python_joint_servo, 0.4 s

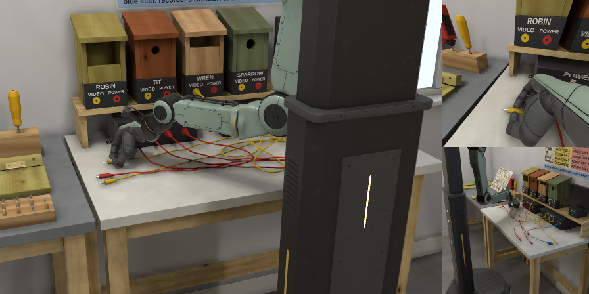R joints -34 0 86 -2 -40 47, 521 341 -2, 2 52 -86, 100 -4 0, 1, tips 23 40 128, 24 68 131, 8 52 89, -13 49 80. Torso joints 734. Base. Camera -967 624 630, 86 -35 -36, -38 -93 1
arm.servo_j([-0.591, 0.005, 1.509, -0.030, -0.699, 0.828])
arm.gripper.move(0.001)
arm.move_thumb(0.023, 0.040, 0.128)
arm.move_index(0.024, 0.068, 0.131)
arm.move_middle(0.008, 0.052, 0.089)
arm.move_ring(-0.013, 0.049, 0.080)
torso.move(0.734)
base.move(0.000, 0.000, 0.000)

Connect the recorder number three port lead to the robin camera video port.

arm.servo_j([-0.592, 0.000, 1.524, -0.035, -0.708, 0.836])
arm.gripper.move(0.000)
arm.move_thumb(0.023, 0.049, 0.125)
arm.move_index(0.026, 0.058, 0.126)
arm.move_middle(0.008, 0.052, 0.085)
arm.move_ring(-0.013, 0.049, 0.076)
